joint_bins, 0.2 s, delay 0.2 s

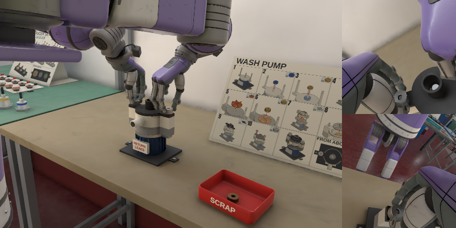R joints 94 14 -93 51 119 -100 -119, 470 -61 156, 0 0 -100, -92 39 0, 18, tips 14 30 124, 24 63 125, 6 63 125, -10 41 64. L joints 91 32 -95 113 40 -88 98, 468 63 155, 0 0 -100, -97 -23 0, 19, tips 16 -30 124, 24 -63 125, 6 -64 124, -10 -40 65. Torso joints 520. Base. Camera -167 -525 416, 77 55 -33, 59 -81 3

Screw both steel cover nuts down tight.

127 159 127 172 126 183 201 4 128 128 128 128 128 128 128 128 128 128 128 126 137 145 119 121 158 193 39 5 128 128 128 128 128 128 128 128 128 128 128 127 128 128 128 128
